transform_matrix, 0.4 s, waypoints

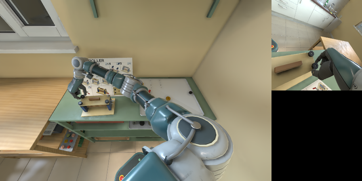R 624 2 123, 0 -2 -100, -17 98 -2, 13, tips 15 27 124, 15 66 126, 7 44 74, -10 40 66, -21 39 59. Base. Head -39 50. Camera 115 -51 618, 50 -40 -77, -63 -78 0
matrix: -0.985 -0.175 0.000 0.624 -0.175 0.984 -0.023 0.002 0.003 -0.022 -1.000 0.123; gripper: 0.013; thumb: 0.015 0.027 0.124; index: 0.015 0.066 0.126; middle: 0.007 0.044 0.074; ring: -0.010 0.040 0.066; little: -0.021 0.039 0.059
base: 0.000 0.000 0.000
head: -0.680 0.874

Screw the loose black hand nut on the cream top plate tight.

matrix: -0.998 0.062 -0.001 0.623 0.062 0.998 -0.024 0.003 -0.001 -0.024 -1.000 0.123; gripper: 0.000; thumb: 0.016 0.035 0.123; index: 0.016 0.058 0.123; middle: 0.006 0.043 0.074; ring: -0.010 0.041 0.066; little: -0.021 0.039 0.058
base: 0.000 0.000 -0.001
